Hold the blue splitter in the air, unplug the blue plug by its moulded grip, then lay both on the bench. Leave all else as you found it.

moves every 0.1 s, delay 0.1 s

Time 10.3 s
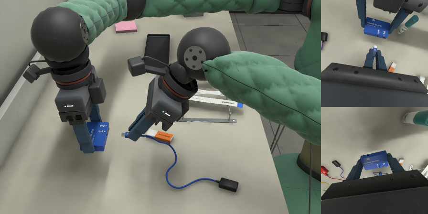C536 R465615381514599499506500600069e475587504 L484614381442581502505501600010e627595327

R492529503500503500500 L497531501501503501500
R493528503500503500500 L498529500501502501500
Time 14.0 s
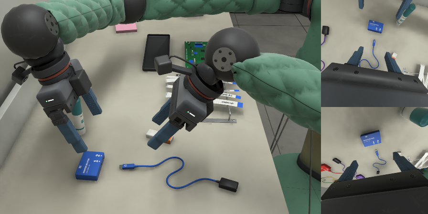C536 R464610382534594497511499599110e475590504 L495610381441581506510500599073e636597323

R504487500 L506486499
R503495500
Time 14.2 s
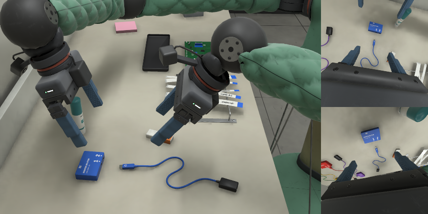C536 R465606382534594497511499599110e475586503 L497606380441581506510500600080e638594322

hold
hold
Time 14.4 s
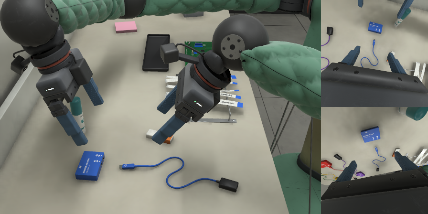C536 R465606382534594497511499599110e475586503 L497606380441581506510500600080e638593322

hold
hold
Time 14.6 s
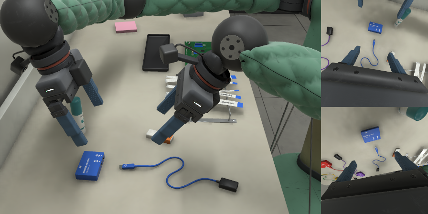C536 R465606382535594497511499599110e475586503 L497606380441581506510499600080e638593322

L502498500
hold
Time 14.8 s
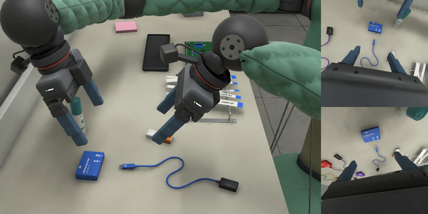C536 R465606382535594497511499599110e475586503 L497606380441581506510500600080e638593322

hold
hold
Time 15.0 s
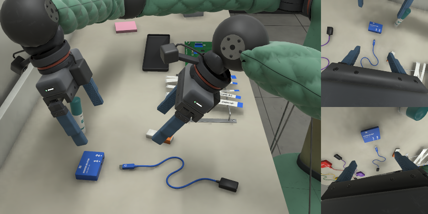C536 R465606382535594497511499599110e475586503 L497606380441581506510500600080e638593322

hold
hold
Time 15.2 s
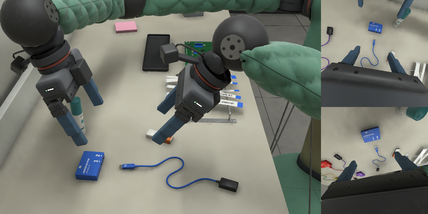C536 R465606382535594497511499599110e475586503 L497606380441581506510500600080e638593322

done
